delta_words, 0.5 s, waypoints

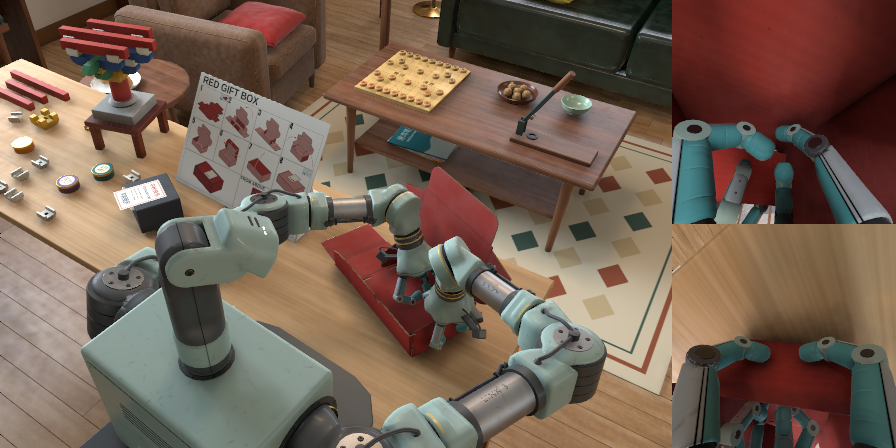R 229 1034 823, 8 99 14, -100 8 0, 39, tips 0 -25 133, 23 13 133, -26 15 133. L 207 1052 915, 33 89 -33, 14 30 94, 11, tips 0 -3 145, 16 -10 109, -16 -9 108. Base. Camera 1806, 0 67 74, 100 0 0

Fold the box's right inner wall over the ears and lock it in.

R right 4 down 1 near 4 tipnear 1 tipright 1 close 7t500505500i492495500m498501501 L down 13 tipleft 1 open 17t500530511i500500500m500500501 B500500500
